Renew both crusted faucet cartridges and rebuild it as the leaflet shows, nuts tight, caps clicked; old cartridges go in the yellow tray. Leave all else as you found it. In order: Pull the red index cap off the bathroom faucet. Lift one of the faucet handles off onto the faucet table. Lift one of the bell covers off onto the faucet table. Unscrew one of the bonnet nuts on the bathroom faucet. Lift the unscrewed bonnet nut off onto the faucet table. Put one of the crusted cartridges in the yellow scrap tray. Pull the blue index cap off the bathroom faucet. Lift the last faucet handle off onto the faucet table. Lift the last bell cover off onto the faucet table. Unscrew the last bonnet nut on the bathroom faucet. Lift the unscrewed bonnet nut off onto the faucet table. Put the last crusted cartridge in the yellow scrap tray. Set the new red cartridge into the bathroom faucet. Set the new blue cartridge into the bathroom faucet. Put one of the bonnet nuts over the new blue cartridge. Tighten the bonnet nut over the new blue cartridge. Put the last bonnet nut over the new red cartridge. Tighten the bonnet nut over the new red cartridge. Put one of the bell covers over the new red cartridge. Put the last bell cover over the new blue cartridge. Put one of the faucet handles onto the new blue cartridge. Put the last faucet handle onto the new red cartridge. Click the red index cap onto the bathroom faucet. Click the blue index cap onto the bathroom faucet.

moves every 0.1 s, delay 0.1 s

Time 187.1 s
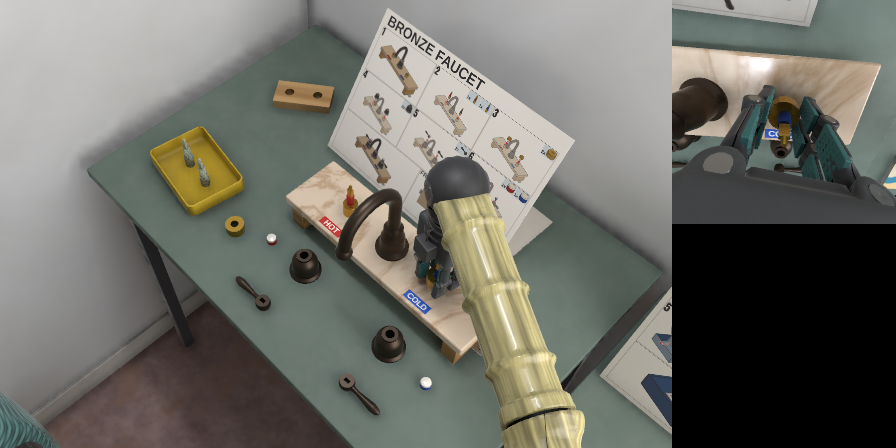C557 R537760397499600500546500411032e552710278

R499500500500516500500
R499500500500507500500
hold
hold
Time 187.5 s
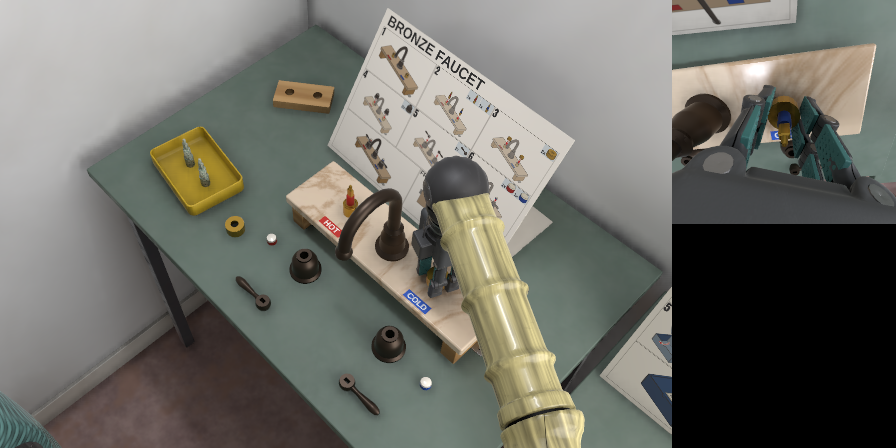C557 R537760397500600500533500406032e552710278

R499500500500501500516
hold
hold
hold
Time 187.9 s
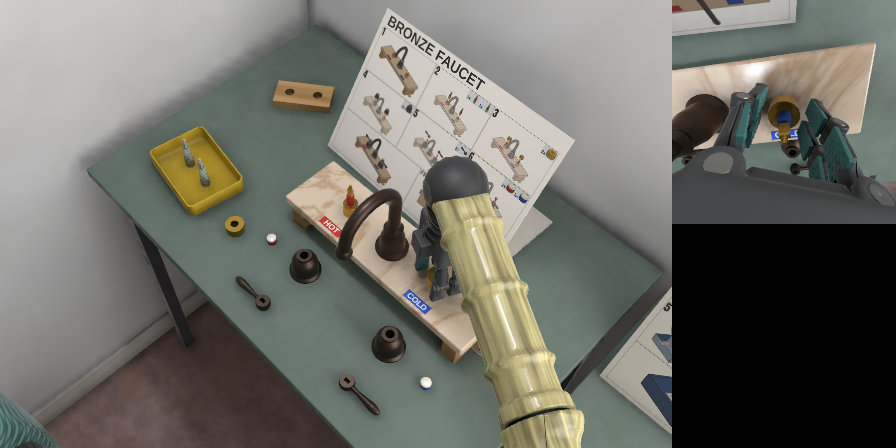C557 R537760397500600500532500405048e552710278

R499499500
R499491500
R499481500
R499467500
R497459499
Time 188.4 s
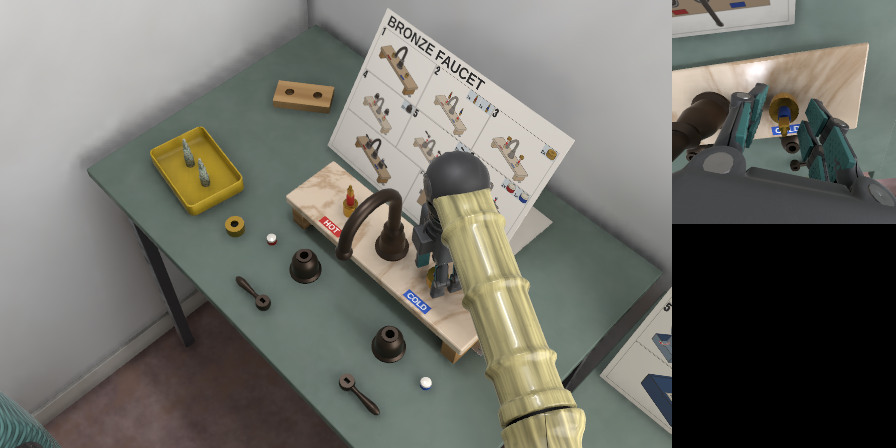C557 R537756397500600500532500405048e552709278

R492466494500499500500
R484479487500498500500
R474494478499497500500
R466506471499496500500
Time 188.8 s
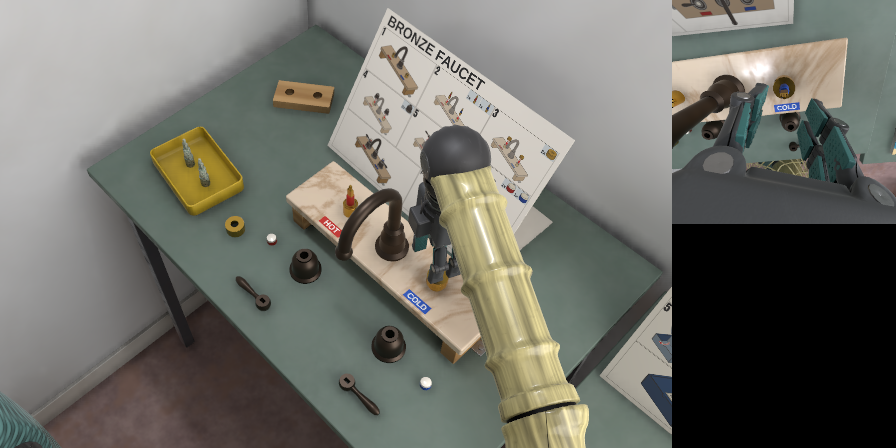C557 R534741394500600500534500406048e552706277

R461512467499496500500
R460514466500495501500
R458515468500495501500
R455516472499495500500
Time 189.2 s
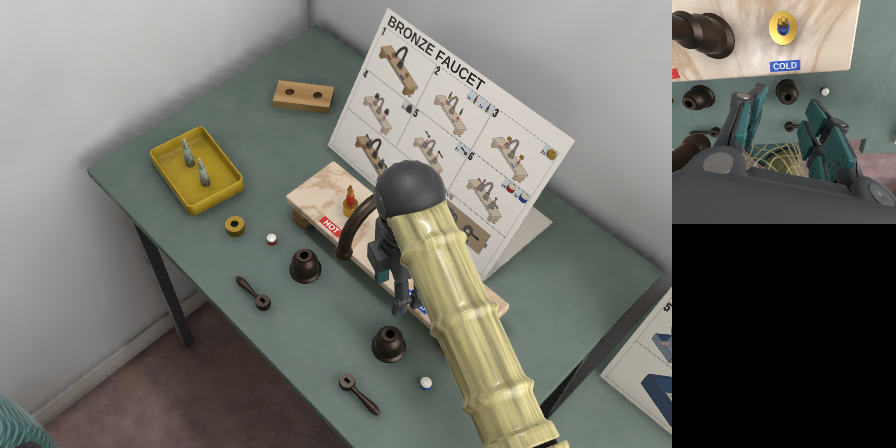C557 R518745381500600500540500408048e551715268

R451516482499495500500
R449516493499495501500
R449515505499495501500e503476525
R451515516499495501500
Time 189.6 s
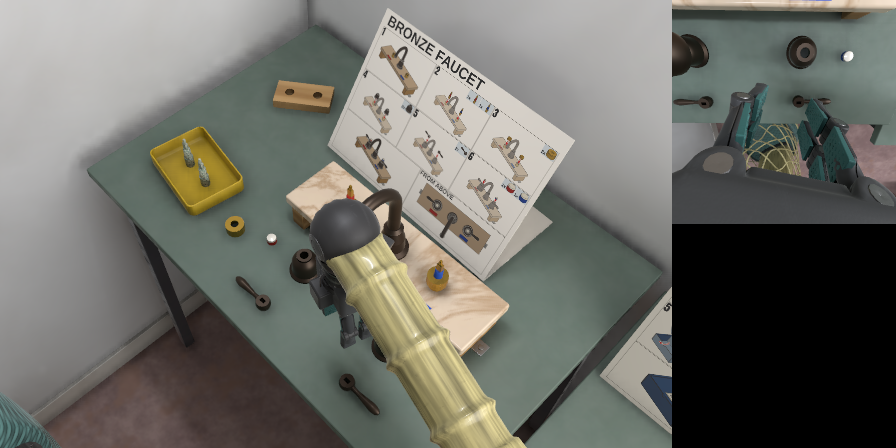C557 R498751373501600500546500411048e551716268

R456516528499495501500
R461515536500495501500
R467515542500495502500
R471515545500495502500e490469560
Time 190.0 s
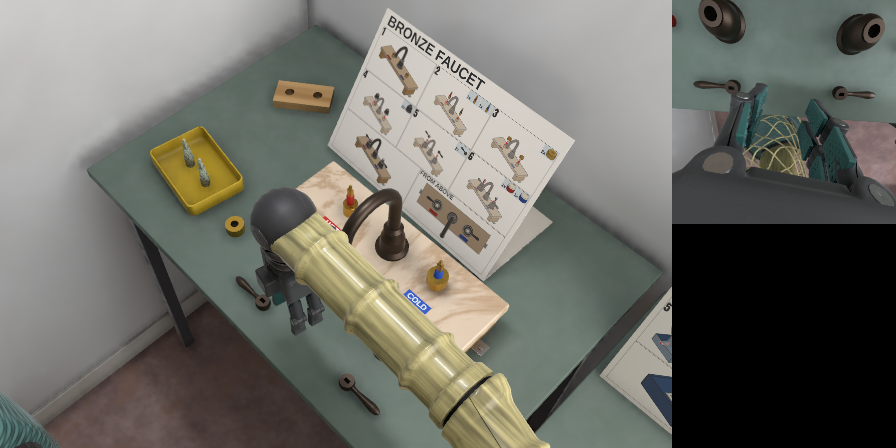C557 R479757383501600499552499415048e551698288

R473515547501495501500e488475560
R474515547501495501500e484477559
R473514547501495501500e482482558
R473515547501495500500e481487557
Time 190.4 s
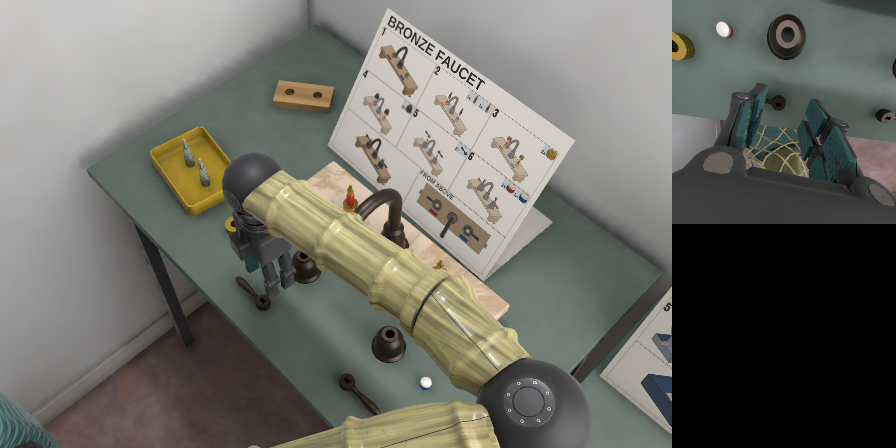C557 R468763403500600498559499419048e546686315

R474515547501495500500e479490555
R474515547501495501500e478493552
R474515546501496501500e477496549
R475515543501496501500e477499545
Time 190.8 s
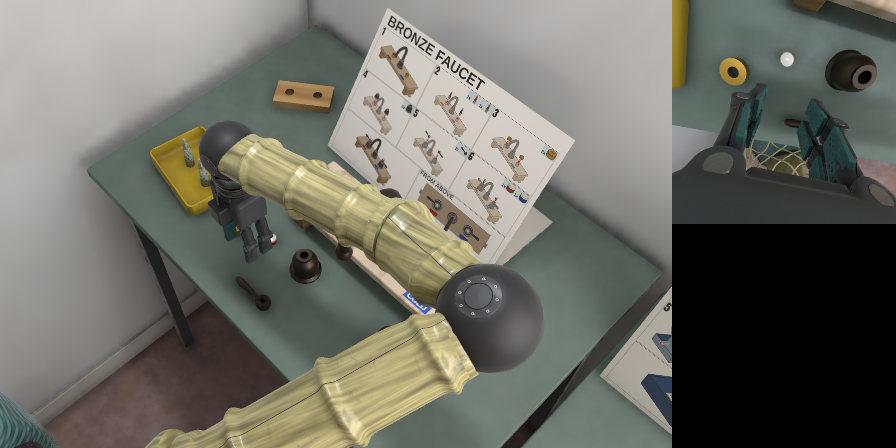C557 R457769423500600498565498424048e537681340

R481515532501497500500e483502533
R489513520502498500500
R495509509
hold
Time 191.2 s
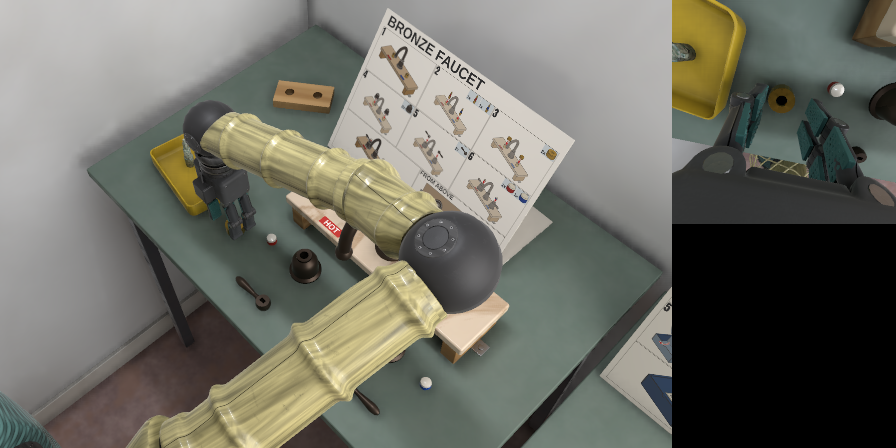C557 R449774437500600498568499427048e529682356

hold
hold
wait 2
R500502500
hold
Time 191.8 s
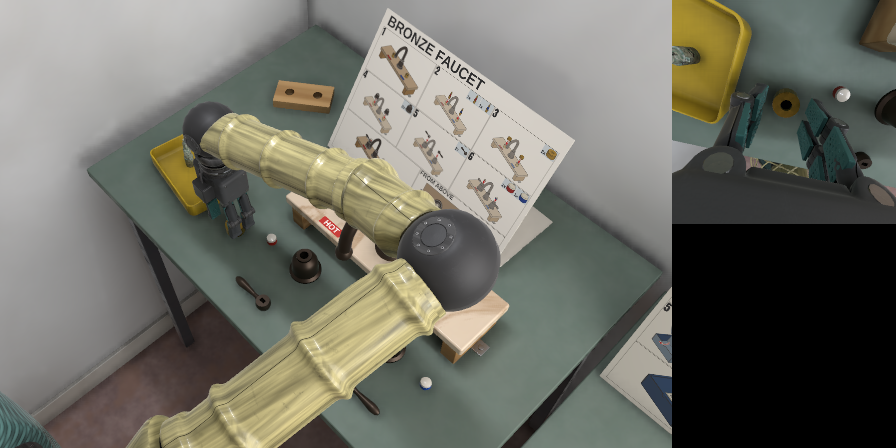C557 R449775438500600500568500427048e529682356

hold
R500501500
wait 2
R501508500
R503515501499500501500
R502516501
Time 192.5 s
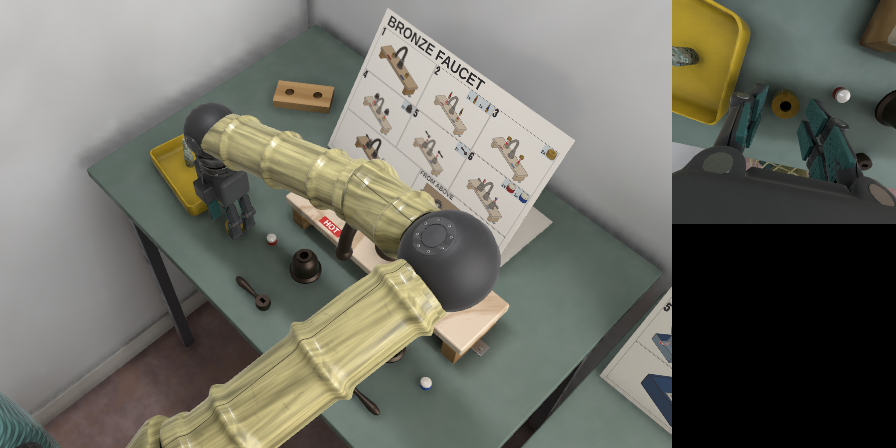C557 R449776438500600500568500427048e529683356

R501513500
R499507499
hold
hold
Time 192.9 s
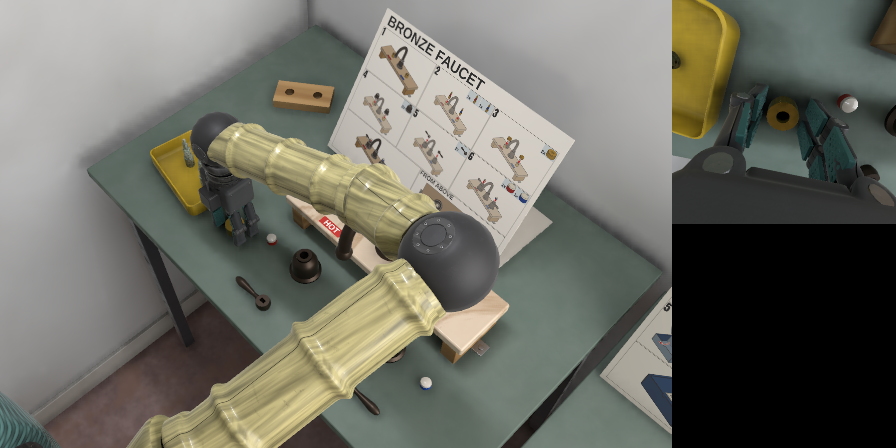C557 R450782438499600499568500427048e529685357

hold
R500500500500500500460
R500500500500500500460
R500501500500500500460
R499501500500500500490
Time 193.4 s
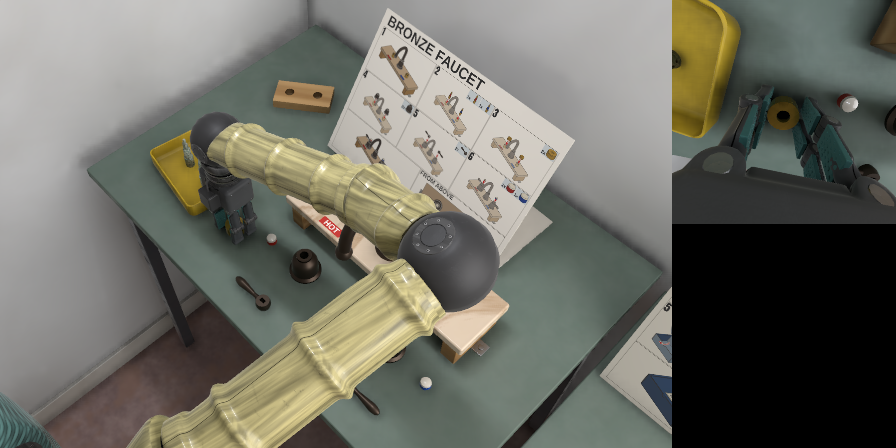C557 R450782438499600499568500427033e529685357

R500497500500499500490e502500498
R501490500500499500490e502498496
R508481500501497500500e504494489
R519472499500493499500e509492480
